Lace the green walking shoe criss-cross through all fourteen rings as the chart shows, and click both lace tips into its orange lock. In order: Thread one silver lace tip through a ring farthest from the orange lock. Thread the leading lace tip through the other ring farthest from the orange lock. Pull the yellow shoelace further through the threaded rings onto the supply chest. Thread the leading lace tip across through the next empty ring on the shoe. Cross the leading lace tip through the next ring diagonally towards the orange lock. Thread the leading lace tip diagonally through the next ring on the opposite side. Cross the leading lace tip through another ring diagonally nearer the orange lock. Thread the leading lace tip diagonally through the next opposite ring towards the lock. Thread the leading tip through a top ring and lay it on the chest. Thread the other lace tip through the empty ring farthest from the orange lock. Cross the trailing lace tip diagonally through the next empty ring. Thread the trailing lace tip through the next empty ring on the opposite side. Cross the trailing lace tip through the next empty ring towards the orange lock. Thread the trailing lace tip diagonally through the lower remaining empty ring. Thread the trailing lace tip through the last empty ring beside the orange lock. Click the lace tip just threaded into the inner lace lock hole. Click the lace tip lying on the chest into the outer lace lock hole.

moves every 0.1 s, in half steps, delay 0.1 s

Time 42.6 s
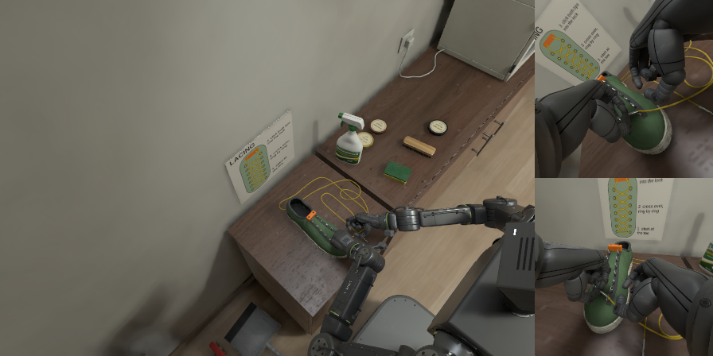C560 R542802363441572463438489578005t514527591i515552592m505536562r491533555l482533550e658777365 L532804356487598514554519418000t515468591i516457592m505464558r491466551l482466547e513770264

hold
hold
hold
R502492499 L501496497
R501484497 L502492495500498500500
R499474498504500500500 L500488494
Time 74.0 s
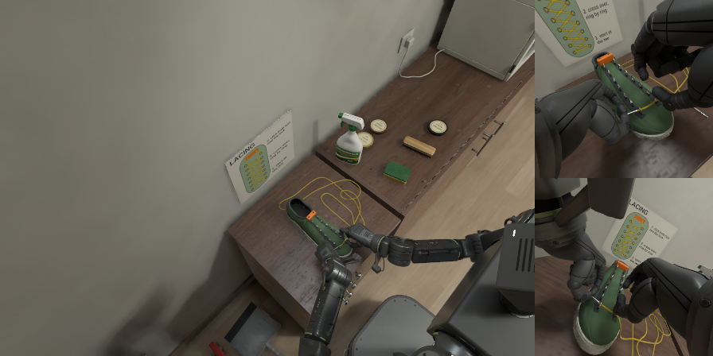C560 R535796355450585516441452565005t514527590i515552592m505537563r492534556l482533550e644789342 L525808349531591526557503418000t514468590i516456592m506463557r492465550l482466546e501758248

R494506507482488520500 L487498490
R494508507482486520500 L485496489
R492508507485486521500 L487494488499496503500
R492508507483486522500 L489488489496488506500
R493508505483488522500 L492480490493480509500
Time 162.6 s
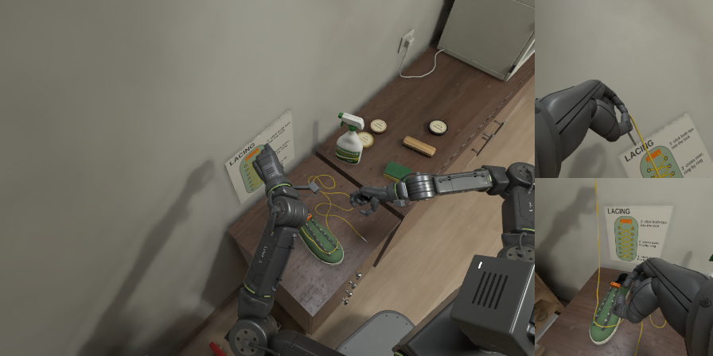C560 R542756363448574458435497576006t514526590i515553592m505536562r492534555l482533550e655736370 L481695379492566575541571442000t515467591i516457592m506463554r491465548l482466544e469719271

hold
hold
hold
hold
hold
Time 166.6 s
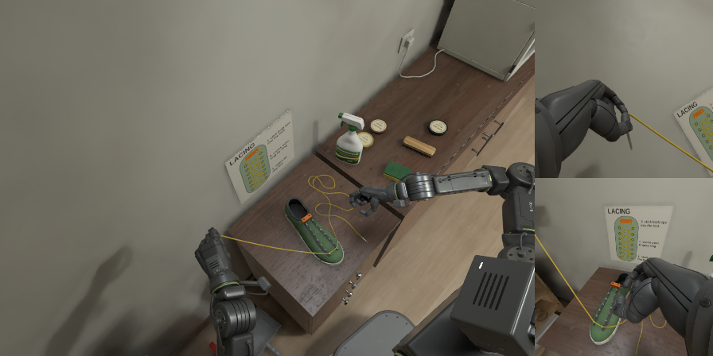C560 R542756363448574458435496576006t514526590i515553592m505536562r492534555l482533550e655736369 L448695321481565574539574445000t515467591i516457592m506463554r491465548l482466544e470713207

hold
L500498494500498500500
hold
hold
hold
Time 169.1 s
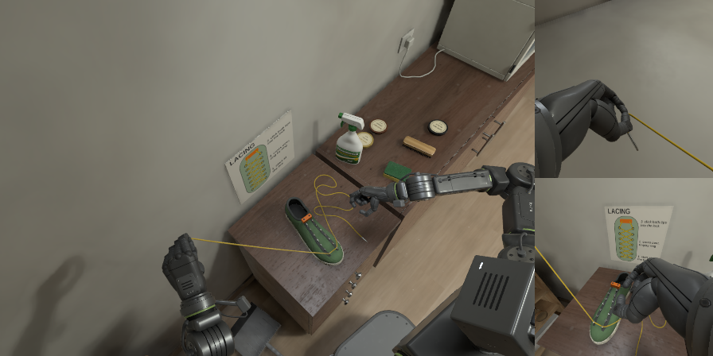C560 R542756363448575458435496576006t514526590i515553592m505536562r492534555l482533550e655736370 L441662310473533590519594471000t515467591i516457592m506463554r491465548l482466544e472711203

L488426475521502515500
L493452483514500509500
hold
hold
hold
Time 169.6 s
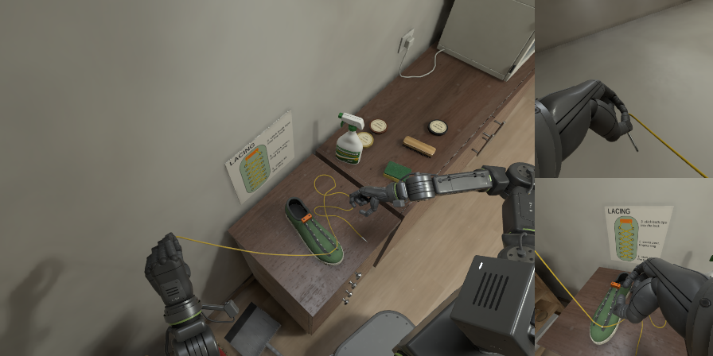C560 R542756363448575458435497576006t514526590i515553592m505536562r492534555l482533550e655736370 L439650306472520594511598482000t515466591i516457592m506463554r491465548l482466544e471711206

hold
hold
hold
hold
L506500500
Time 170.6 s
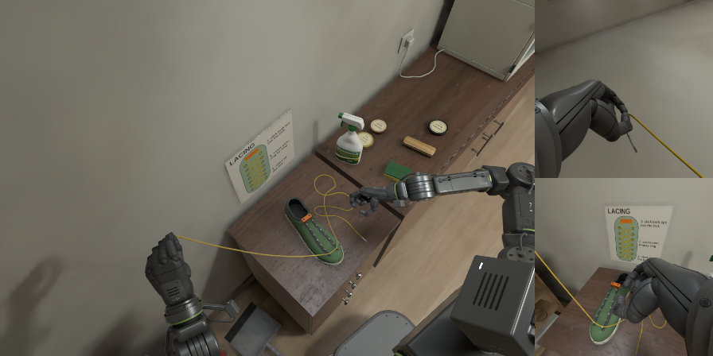C560 R542756363448575458435497576006t514526590i515553592m505536562r492534555l482533550e655736370 L439650306472520594511598482000t515466591i516457592m506463554r491465548l482466544e471711206

hold
hold
L500478496497498499500
L496454491495494498500e489488528
L490422487492488497500
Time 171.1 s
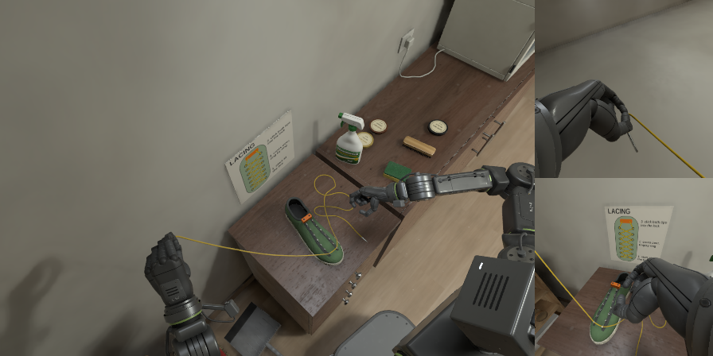C560 R542756363448575458435496576006t514526590i515553592m505536562r492534555l482533550e655736370 L439648306471521593512598481000t515466591i516457592m506463554r491465548l482466544e470710208

L489400483491484493500
L486386480489482494500
L486380480488480492500
L485378478488480492500
L488380479488480492500
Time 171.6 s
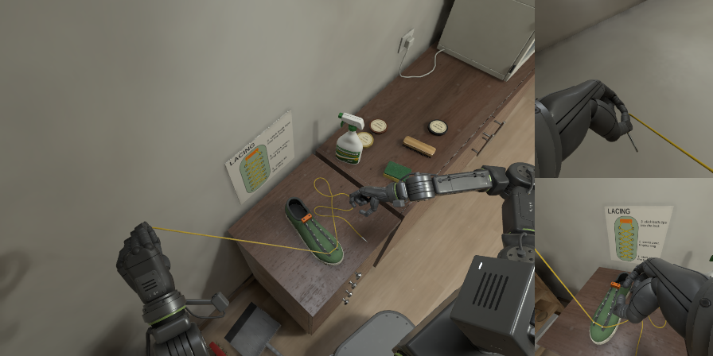C560 R542756363448575458435496576006t514526590i515553592m505536562r492534555l482533550e655736370 L434627303462530588519595475000t515466591i516457592m506463554r491465548l482466544e465701224

L488394481489482494500
L492414484491484495500
L496444489495488498500
hold
L500488496
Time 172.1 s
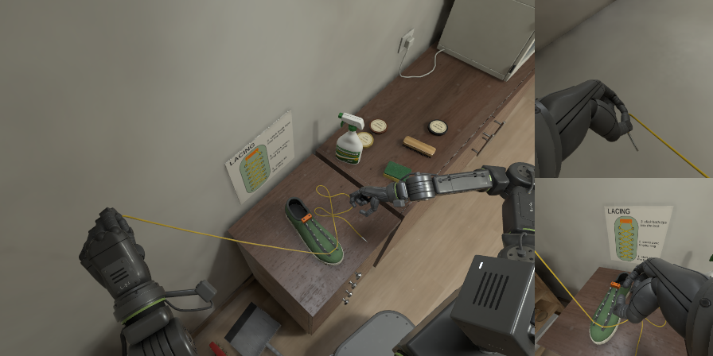C560 R542756363448574458435496576006t514526590i515553592m505536562r492534555l482533550e655736370 L432611300456537582525593471000t515466591i516457592m506463554r491465548l482466544e468687235

hold
hold
hold
hold
hold
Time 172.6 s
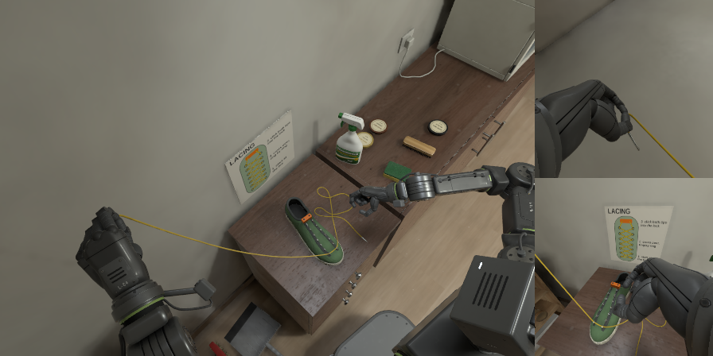C560 R542756363448575458435497576006t514526590i515553592m505536562r492534555l482533550e655736370 L432611300455537582525593472000t515466591i516457592m506463554r491465548l482466544e468686235

hold
hold
hold
hold
hold
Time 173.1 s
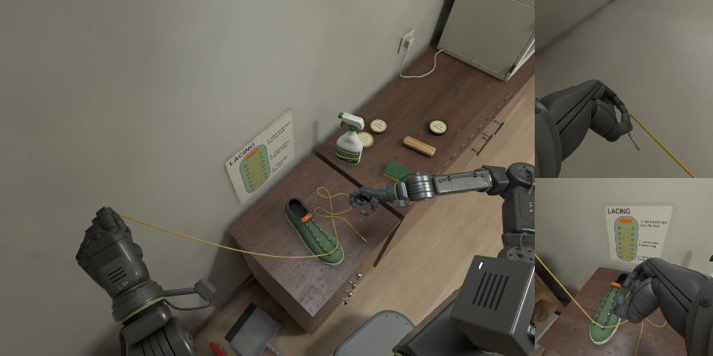C560 R542756363448575458435497576006t514526590i515553592m505536562r492534555l482533550e655736370 L432611300455537582525593472000t515466591i516457592m506463554r491465548l482466544e468686235

hold
hold
hold
hold
hold
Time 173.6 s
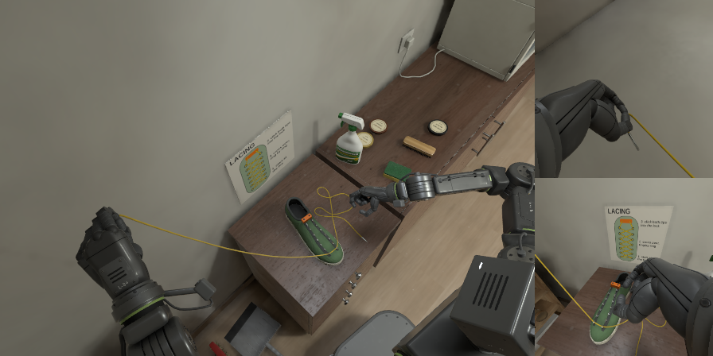C560 R542756363448575458435497576006t514526590i515553592m505536562r492534555l482533550e655736370 L432611300455537582525593472000t515466591i516457592m506463554r491465548l482466544e468686235

hold
hold
L515502516502504499500
L529508536502506499500
L551514566504512499500e495510515
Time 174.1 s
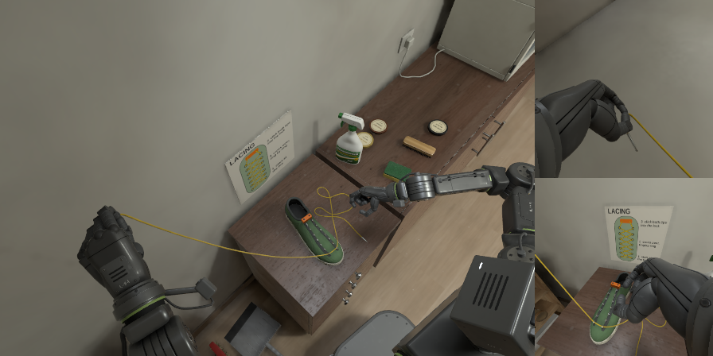C560 R542756363448575458435496576006t514526590i515553592m505536562r492534555l482533550e655736370 L433611302456536582525593472000t515466591i516457592m506463554r491465548l482466544e468687236

L567520590505516496500
L580524606505520496500
L586528615505522496500
L586528617506522498500
L586528617507522497500
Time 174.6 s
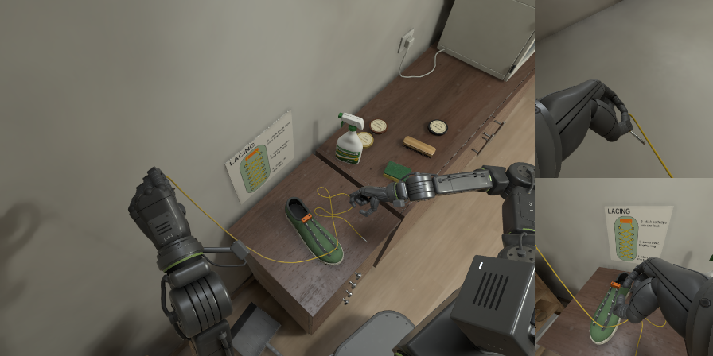C560 R542756363448575458435497576006t514526590i515553592m505536562r492534555l482533550e655736370 L449616323468534588523593472000t515466591i516457592m506463554r491465548l482466544e467689243

L586528617507522495500e503510561
L586532617507522495500e504508565
L585542613504520494500
L581556608502520493500
L569580593496516491500
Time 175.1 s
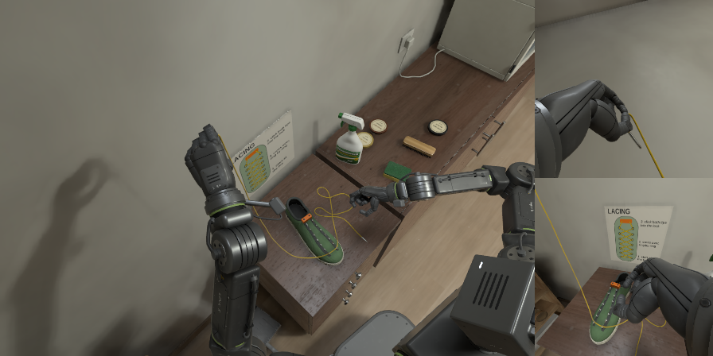C560 R542756363448575458435496576006t514526590i515553592m505536562r492534555l482533550e655736369 L466624346482532593523593472000t515466591i516457592m506463554r491465548l482466544e467692256

L554600578491512488500
L534622555483506485500
L518634536481504484500e488554496
L509642522476502483500
L503644514476500482500
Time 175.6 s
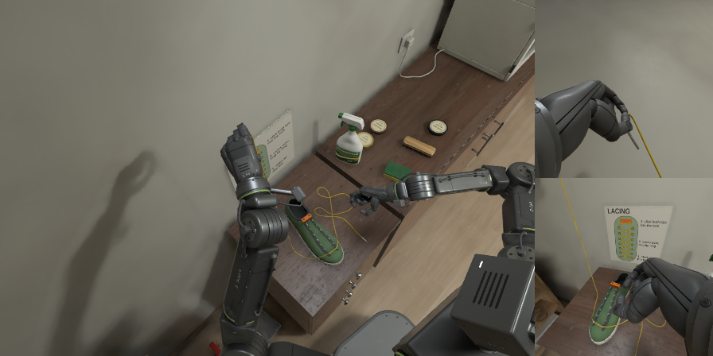C560 R542756364448574458435497576006t514526590i515553592m505536562r492534555l482533550e655736369 L474645358490541591529588463000t515466591i516457592m506463554r491465548l482466544e466700260

L501646513474498482500
L501646513474498482500
L501646513474498482500e493548477
L501648513474498482500
L500648511474498482500
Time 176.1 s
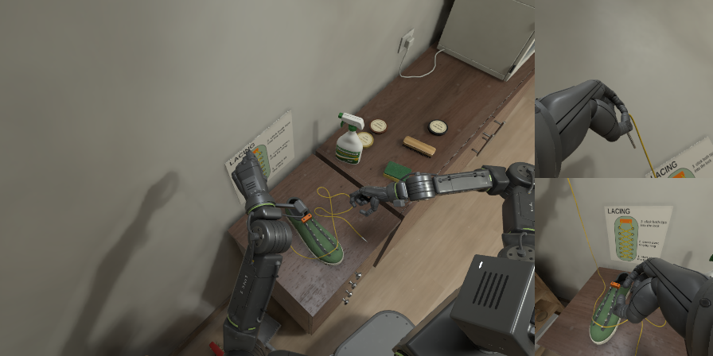C560 R542756363448574458435497576006t514526590i515553592m505536562r492534555l482533550e655736370 L474678361495558581541575448000t515466591i516457592m506463554r491465548l482466544e464713254

L500648511474498482500
L500646511474498484500
L499646513474498484500
L501646513474498484500i501505497e504546494
L501646513476498482500e506542498
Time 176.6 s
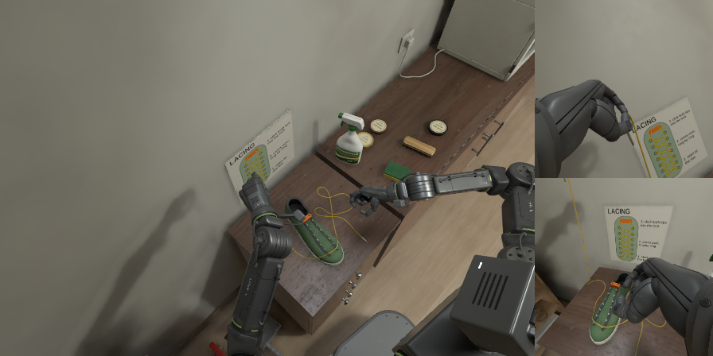C560 R542756363448574458435496576006t514526590i515553592m505536562r492534555l482533550e655736370 L473709364502572569549560437000t515466591i516457592m506463554r491465548l482466544e464724252

L501648513476498482500e507540502
L503648512474498482500
L505648507474498484500
L511646502476498483500
L520644492476498483500
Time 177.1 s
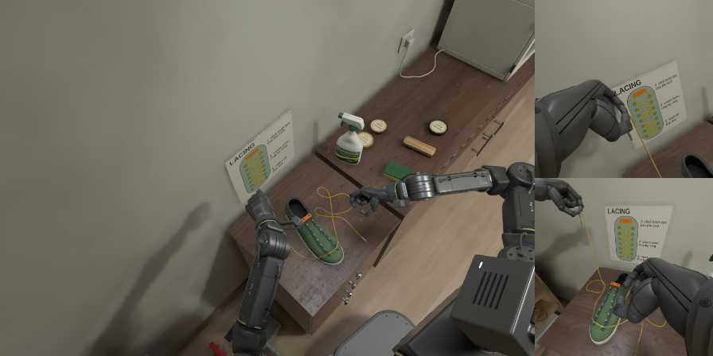C560 R542756363448574458435497576006t514526590i515553592m505536562r492534555l482533550e655736369 L474739365510582556556542429000t515466591i516457592m506463554r491465548l482466544e466733252

L528642483479496485500e513546495
L538640472479496485500e513546489
L547634462480496486500e513546484
L553632455482496486500e516548481
L558628451482496488500
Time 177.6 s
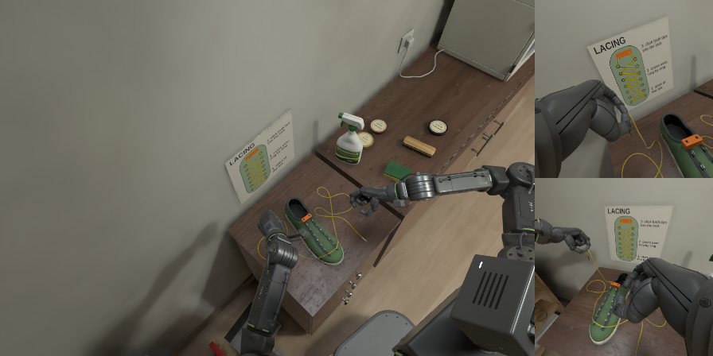C560 R542756363448574458435497576006t514526590i515553592m505536562r492534555l482533550e655736369 L482768360518588544562525425000t515466591i516457592m506463554r491465548l482466544e468742250

L561624446483494489500
L561618442483494489500
L562606433486494491500
L561596425488494492500
L560584417490494495500e516532453
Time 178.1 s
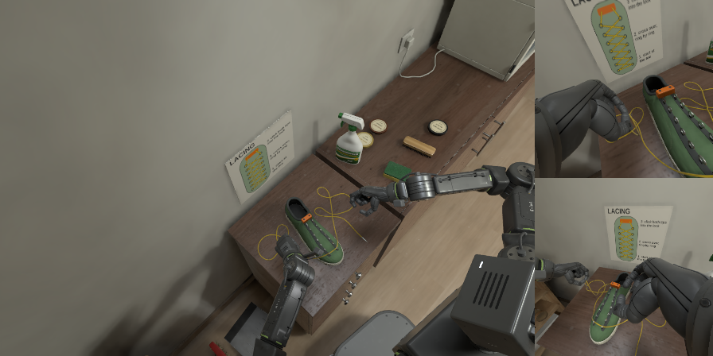C560 R542756363448574458435497576006t514526590i515553592m505536562r492534555l482533550e655736369 L494792348523591535566512426000t515466591i516457592m506463554r491465548l482466544e473752243

L559574410492492497500e516526448
L558564406493492498500
L556556407493492498500
L550548418
L540538433496496500500
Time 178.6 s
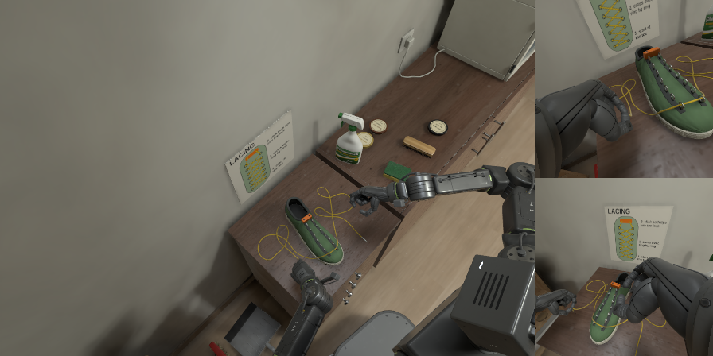C560 R542756363448574458435496576006t514526590i515553592m505536562r492534555l482533550e655736369 L504804331522592532570508429000t515466591i516457592m506463554r491465548l482466544e475756234

L526524457
hold
hold
hold
L501498497
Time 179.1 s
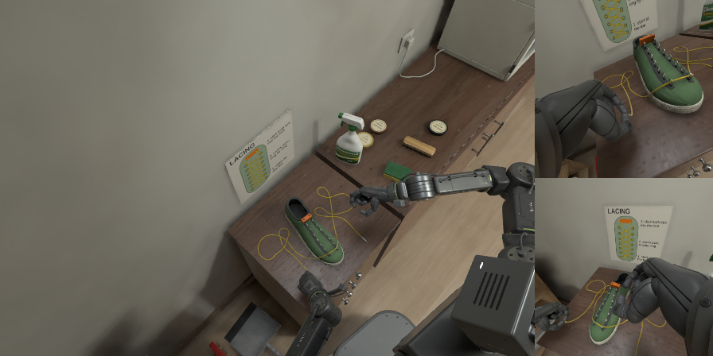C560 R542756363448574458435497576006t514526590i515553592m505536562r492534555l482533550e655736369 L508808324522593531571507430000t515466591i516457592m506463554r491465548l482466544e478759229

hold
hold
hold
hold
hold
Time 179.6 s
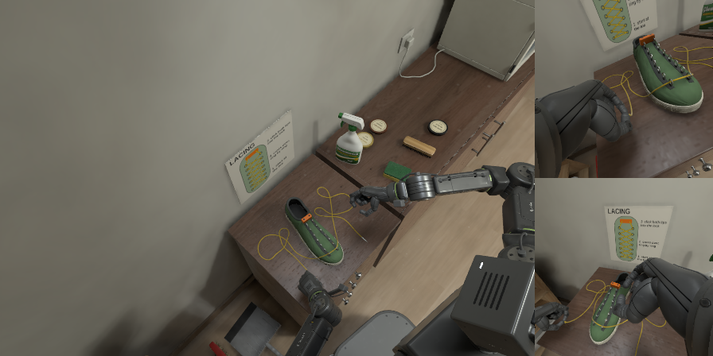C560 R542756363448574458435497576006t514526590i515553592m505536562r492534555l482533550e655736369 L508808324522593531571507430000t515466591i516457592m506463554r491465548l482466544e477758229

hold
hold
hold
L501512497
L501524497
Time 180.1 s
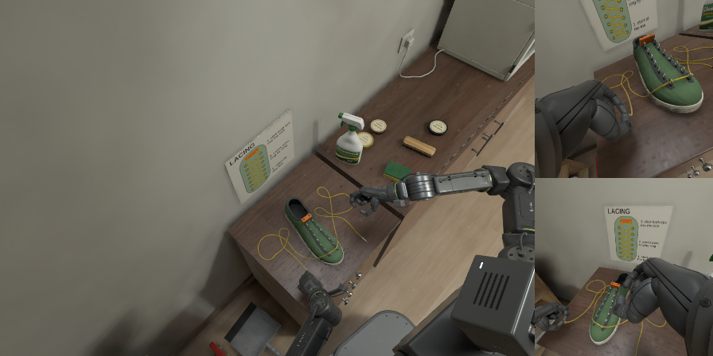C560 R542756363448574458435496576006t514526590i515553592m505536562r492534555l482533550e655736369 L508808324522593531571507430000t515466591i516457592m506463554r491465548l482466544e478759229

L501534504
L501534514
L503532525
L503530531
L505526530e509518533
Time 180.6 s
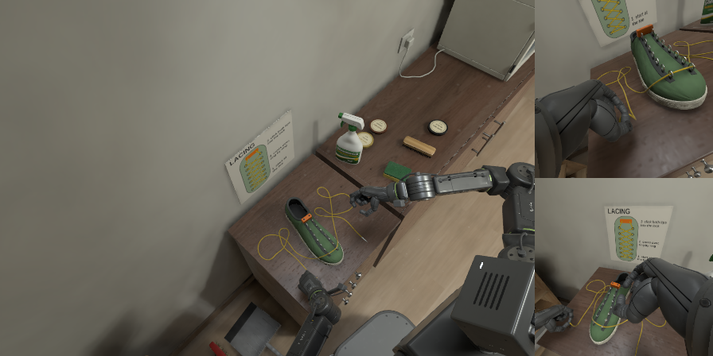C560 R542756363448575458435497576006t514526590i515553592m505536562r492534555l482533550e655736370 L508815327522593531571507430000t515466591i516457592m506463554r491465548l482466544e480762231

L505526528
L502524523
L502524521
L503524518
L503524518
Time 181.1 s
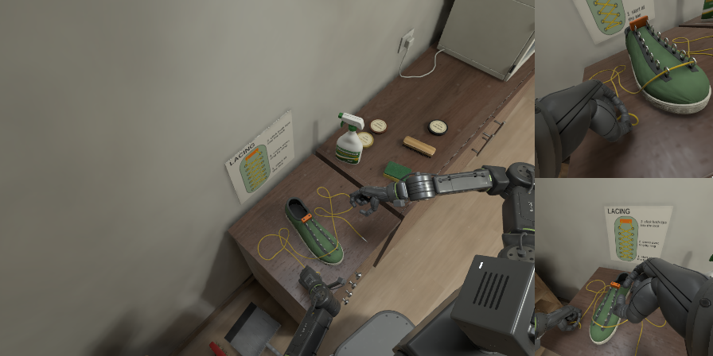C560 R542756363448574458435497576006t514526590i515553592m505536562r492534555l482533550e655736370 L509820332522593531571507430000t515466591i516457592m506463554r491465548l482466544e481765236

L502524516
L501522514i501505497l500499500
L502514510t500497498i500502498m500500502r500500501l500500501
Lt500502499i500496499m500501504r500500503
Lt500506499i499492499m500501507r501503504l500501504
